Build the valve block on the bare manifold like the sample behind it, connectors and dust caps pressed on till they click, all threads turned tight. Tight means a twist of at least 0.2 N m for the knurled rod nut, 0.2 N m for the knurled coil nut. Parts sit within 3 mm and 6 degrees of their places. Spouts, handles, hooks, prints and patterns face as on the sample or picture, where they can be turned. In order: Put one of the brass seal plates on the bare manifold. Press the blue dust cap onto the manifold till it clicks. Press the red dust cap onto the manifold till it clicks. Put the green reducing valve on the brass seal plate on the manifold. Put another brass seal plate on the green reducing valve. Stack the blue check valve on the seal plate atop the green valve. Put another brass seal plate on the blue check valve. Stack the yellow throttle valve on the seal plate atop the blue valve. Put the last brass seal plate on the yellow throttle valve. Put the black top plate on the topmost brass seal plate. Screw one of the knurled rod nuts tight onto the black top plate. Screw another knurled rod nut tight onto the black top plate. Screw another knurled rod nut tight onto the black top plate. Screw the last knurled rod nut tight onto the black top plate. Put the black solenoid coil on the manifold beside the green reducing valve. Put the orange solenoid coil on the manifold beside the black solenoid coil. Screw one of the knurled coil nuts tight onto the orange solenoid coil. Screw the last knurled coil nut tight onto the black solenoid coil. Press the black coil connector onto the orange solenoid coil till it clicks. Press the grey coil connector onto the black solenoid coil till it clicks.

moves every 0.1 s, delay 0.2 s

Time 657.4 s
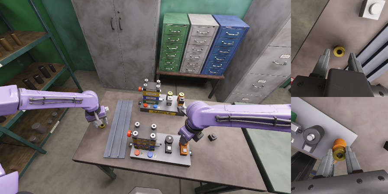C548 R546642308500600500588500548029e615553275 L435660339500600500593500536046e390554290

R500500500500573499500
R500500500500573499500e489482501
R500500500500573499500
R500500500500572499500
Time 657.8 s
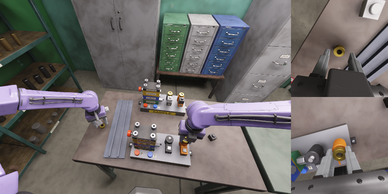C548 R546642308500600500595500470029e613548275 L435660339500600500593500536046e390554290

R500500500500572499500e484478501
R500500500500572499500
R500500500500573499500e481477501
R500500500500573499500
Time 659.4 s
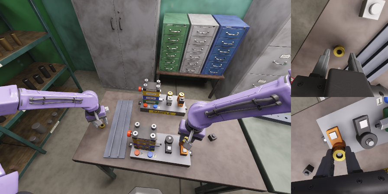C548 R546642308500600499409500540029e579519273 L435660339500600500593500536046e390554290

R500500500500572498500
R500500500500560498500e469494495
R500500500500539499500
hold
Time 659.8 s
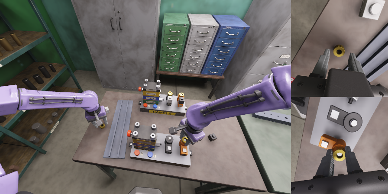C548 R546642308500600500467500594029e567515271 L435660339500600500593500536046e390554290

hold
hold
hold
R500500500500500500511
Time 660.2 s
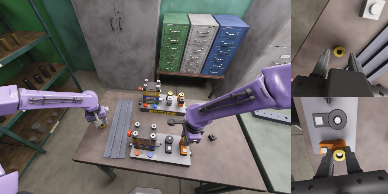C548 R546642308500600500500500600029e562514270 L435660339500600500593500536046e390554289

hold
hold
hold
R500499500500496500500
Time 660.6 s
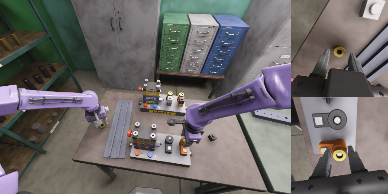C548 R546642308500600500500500600040e563514270 L435660339500600500593500536046e390554290

R500499500500478500500
R500500500500457500500
R501500500500441500500
R501500500500434500500e534508506
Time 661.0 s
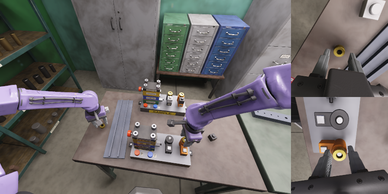C548 R546642308500600500488500599040e563514270 L435660339500600500593500536046e390554290

R501500500500432500500
R500500500500431500500
R500500500500431500500e539515506
R500500500499431500500
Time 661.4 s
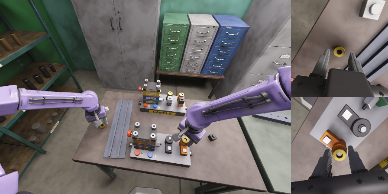C548 R546642308500600500425500566040e573516272 L435661339500600500593500536046e390555290

R500500500499432500500
R500500501500432500500e538522504
R500500500500432500500
R500500500500431500500
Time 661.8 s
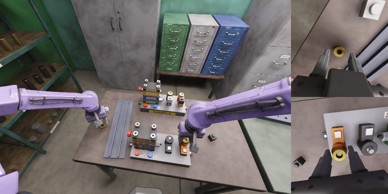C548 R546642308501600499400501495040e585522274 L435661339500600500593500536046e390555290

R500500500500431500500e532525502
R500500500500431500500
R500500500499431500500
R501500500499431500500e525525501
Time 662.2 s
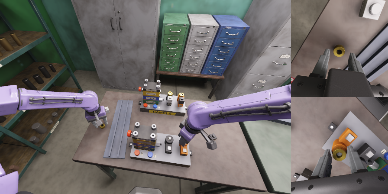C548 R546642308501600500432500426040e596529275 L435661339500600500593500536046e390555290

R500500500500431500500
R500500500500431501500
R500500500500431500500e519522499
R500500500500431500500
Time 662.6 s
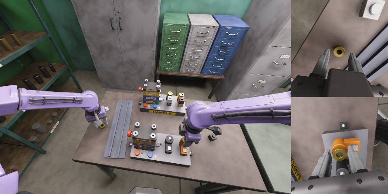C548 R546642308501600500504500400040e605537276 L435661339500600500593500536046e390555290

R500500500500431500500
R500500500500431500500e514521499
R500500500500431500500
R501500500499431500500
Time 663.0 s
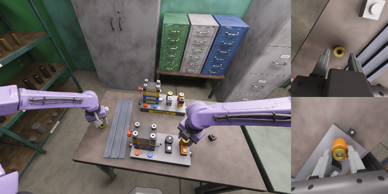C548 R546642308501600500572500431040e610544276 L435660339500600500593500536046e390554290

R501500500499431500500e510519499
R500500500500431500500
R500500500500431501500
R500500500500430501500
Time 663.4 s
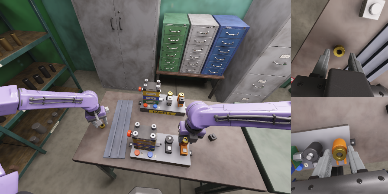C548 R546642308501600499600499502040e613550275 L435660339500600500593500536046e390554290

R500500500500430500500e507516499
R500500500500434500500
R500500500500453500500
R500500500500473500500
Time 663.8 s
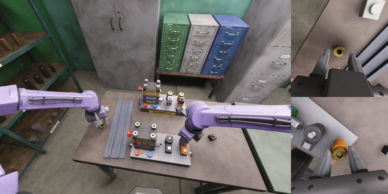C548 R546642308500600500570500571040e616555275 L435660339500600500593500536046e390554290

hold
R500500500500497500460
hold
hold
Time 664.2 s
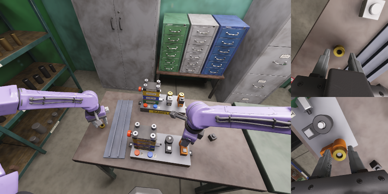C548 R546642308500600500543500590040e617558275 L435660339500600500593500536046e390554290

hold
R500500500500504500500
R500500500500523500500
R500500500500545500500e497493501
R500500500500562500500
